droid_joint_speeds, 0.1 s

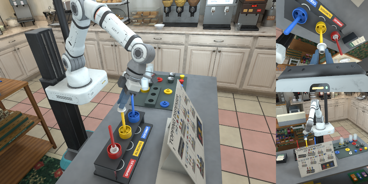R joints 25 34 83 -24 79 -53, 521 -310 271, -38 -27 -88, 59 -81 -1, 20. Torso joints 546. Base. Camera 799 -819 690, -31 78 -54, 94 33 -6

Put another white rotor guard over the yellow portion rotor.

[0.00, 0.06, 0.06, -0.01, -0.11, 0.05, 0.87, -0.001, 0.000, 0.000, 0.00]
